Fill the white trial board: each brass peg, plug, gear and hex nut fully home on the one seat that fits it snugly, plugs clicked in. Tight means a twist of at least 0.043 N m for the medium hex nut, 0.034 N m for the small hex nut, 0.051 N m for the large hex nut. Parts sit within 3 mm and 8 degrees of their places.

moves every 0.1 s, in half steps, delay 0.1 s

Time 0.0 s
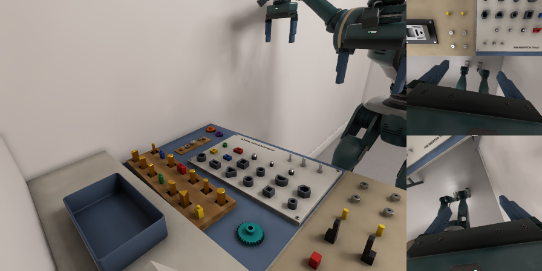C527 R574522491500600499450501586110e613473556 L591539378500600500450500586110e660499353

hold
B503500504
B511500516
B523500532
B534501547
B542501559
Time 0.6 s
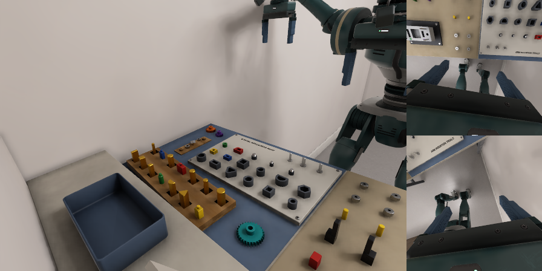C527 R565522477500600499443501582110e599473545 L591539366500600499443500582110e662499347

B549502568
B552502573
B552503573
B548503568
B543502561
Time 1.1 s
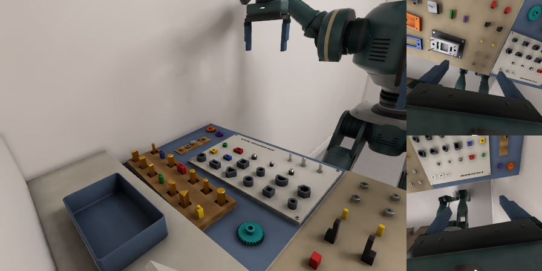C527 R545522429500600499424501565110e560472503 L598539327500600500424500565110e672499327

B535501550
B526500537
B514500521
hold
hold
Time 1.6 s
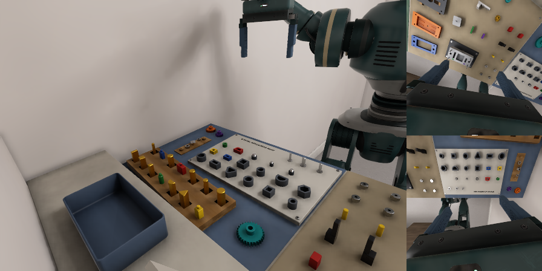C527 R540522405500600500417501555110e547472481 L605539311500600500417500555110e678499320

hold
hold
hold
hold
hold
R487514510500506500460
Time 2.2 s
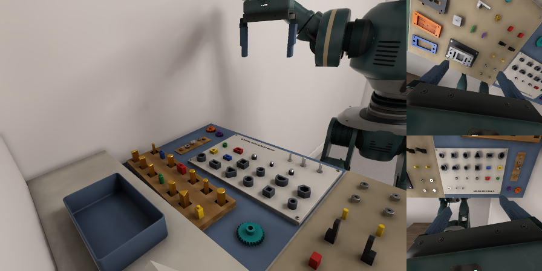C527 R540522406500600499417501556110e547473482 L605539312500600500417500556110e678499320

R472532521500512500460
R453554539500520500460
R438570550500524500460
R430580556500528500460
R429582555500528500460
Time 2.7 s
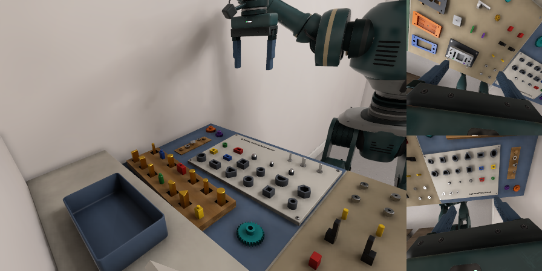C527 R529535415501600499426501568078e542486491 L605539312500600500417500556110e678499320

R429582555502530501460e488572539
R429582558502530501460e496562533
R429580558502530501500e503542528
R429580555502528501500e506522521
R427582557502530501500
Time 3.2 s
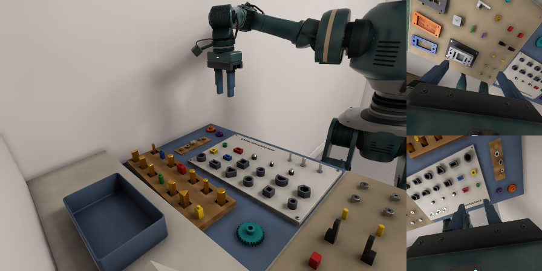C527 R510556430500600499447501585033e541500499 L605539312500600500417500556110e678499320

R429582558502530501500
R429580558502530501500
R431584555500528500500
R445590545500522500500
R460596532502516501500
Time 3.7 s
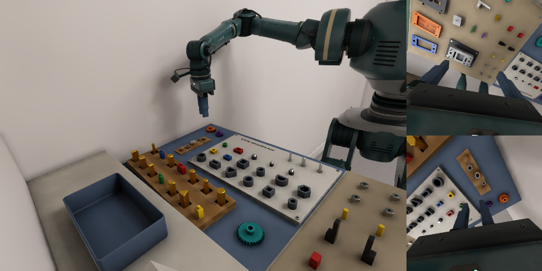C527 R491578444501600499471501596024e539506498 L605539312500600500417500555110e678499320

R478580518
R492558506500504500500
R497528500
hold
R500500500
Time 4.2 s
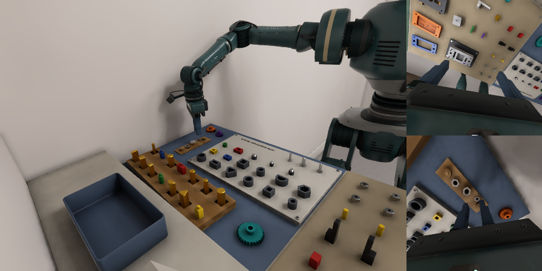C527 R487594447501600500477500597024e537513497 L605539312500600500417500555110e678499320

hold
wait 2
R501510506500502503500
R500520513501504506500
R500532510
R499538504
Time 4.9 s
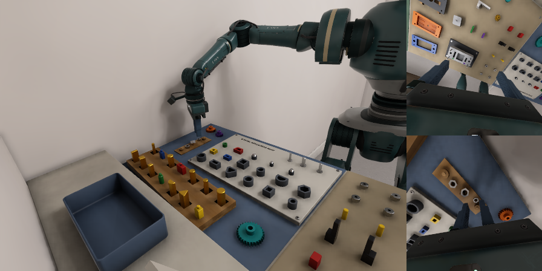C527 R487596449498600500479499598024e537512497 L605539312500600500417500556110e678499320

R500534500
R500522500
hold
R500502500
R500500500500500500482
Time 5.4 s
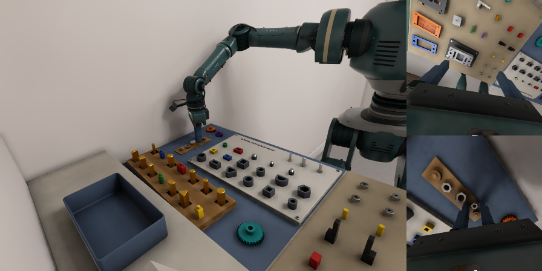C527 R487602449498600500479499598024e537515497 L605539312500600500417500556110e678499320

hold
hold
hold
hold
hold
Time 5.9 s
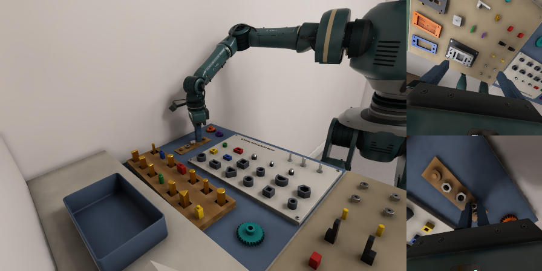C527 R487602449498600500479499598012e537515497 L605539312500600500417500555110e678499320

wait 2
R500480500
R503454497500498500500
R513424487500494500500
R529414475500486500500
R552436452500472500500
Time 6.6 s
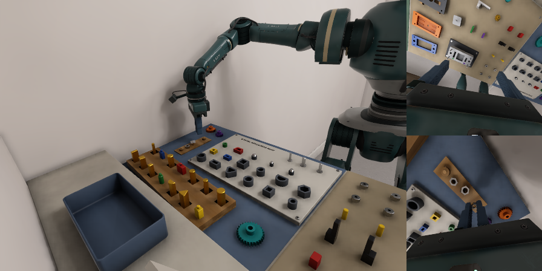C527 R490589447498600500474499597012e539507498 L605539312500600500417500555110e678499320

R575470432500460500500
R585492420501454498500
R589500415501454498500
R589502415500454500500
R587500416500454500500
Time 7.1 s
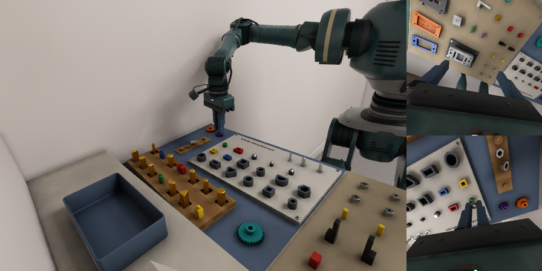C527 R512585426498600500438498579012e536515496 L605539312500600500417500555110e678499320

R589500415500452500500
R589500415500452500500
R587500414500454500500e488610415
R587502416500454500500e485566405
R580516426501458498500e486536413
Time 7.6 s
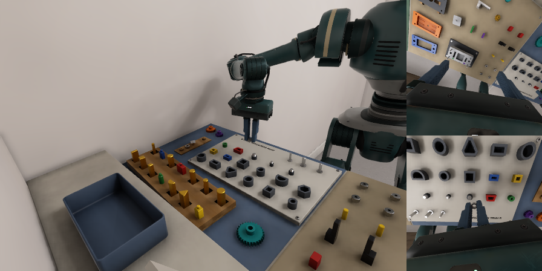C527 R535585405498600500411498546012e532545478 L605539312500600500417500555110e678499320

R565534440501466498500e491522433
R538546464500480500500e498516465
R514546486
R504530498
R502512501
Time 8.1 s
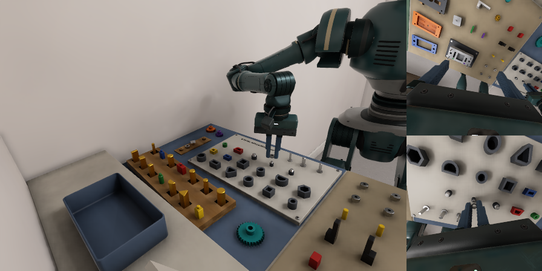C527 R545595396498600500405498530012e532550469 L605539312500600500417500556110e678499320

hold
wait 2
R498502499
R498506499500500497500
R498508499
R498510499500500497500
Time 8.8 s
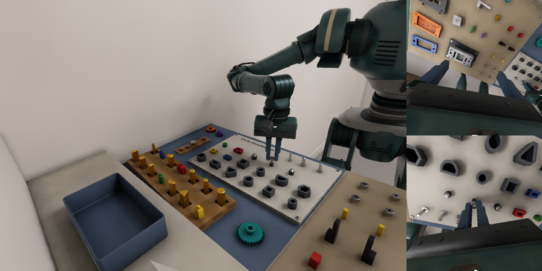C527 R545596396499600500405499530012e532550469 L605539312500600500417500555110e678499320

R498510499
R500510500498500499500
R500508500
R498506499
hold
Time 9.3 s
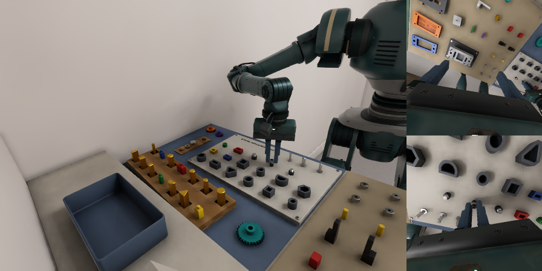C527 R545598396500600499405500530012e532550469 L605539312500600500417500555110e678499320

hold
R498504499500534500500
R498502499500572500500
R498502499498598499500
R498502499498608499500
R498502499498614499500
